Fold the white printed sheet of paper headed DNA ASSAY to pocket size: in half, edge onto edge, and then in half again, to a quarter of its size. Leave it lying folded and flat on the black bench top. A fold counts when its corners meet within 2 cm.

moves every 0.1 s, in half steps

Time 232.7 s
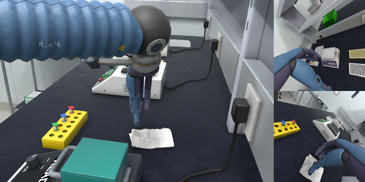C524 R500572384502600497499503600046t515511644i523572642m506572642r489573637e395507304 L469500562500600500418500443116t515527639i523389642m506389642r490388637e357520590

R436428499t500490499i500510500m500510500r500510500e459492473
R432432497t500489498i500510500m500510500r500511500e456494473
R428434498t500489498i500511500m500511500r500511500
R425434498t500489498i500511500m500511500r500511500
R425432498t500489501i500508500m500509500r500508500
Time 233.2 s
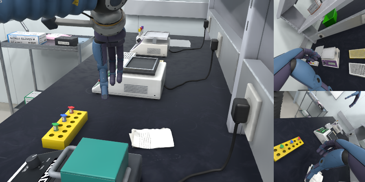C524 R482555384503600497499503600080t515494642i523589642m506589642r489590637e381505296 L468500562500600500418500443116t515527639i523389642m506389642r490388637e357520590

R425432498t500493502
R429436497i500502500
R455458498t500499500
hold
hold
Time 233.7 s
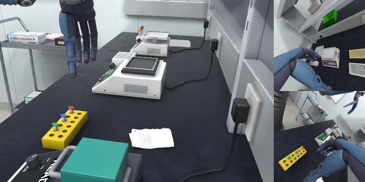C524 R468543383503600497499503600091t515488644i523594642m506594642r489594637e372503291 L468500562500600500418500443116t515527639i523389642m506389642r490388637e357520590

hold
hold
hold
hold
hold
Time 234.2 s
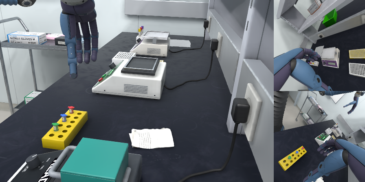C524 R468543383502600497499503600091t515488644i523594642m506594642r489594637e372503291 L468500562500600500418500443116t515527639i523389642m506389642r490388637e357520590

hold
hold
hold
hold
hold
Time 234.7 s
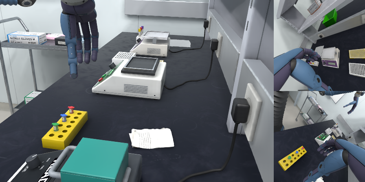C524 R469543383502600497499503600091t515488644i523594642m506594642r489594637e372503291 L468500562500600500418500443116t515527639i523389642m506389642r490388637e357520590

hold
hold
hold
hold
hold
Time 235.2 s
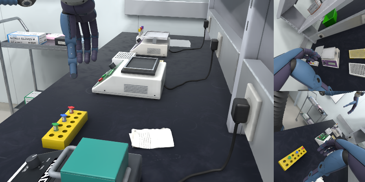C524 R468543383502600497499503600091t515488644i523594642m506594642r489594637e372503291 L468500562500600500418500443116t515527639i523389642m506389642r490388637e357520590

done
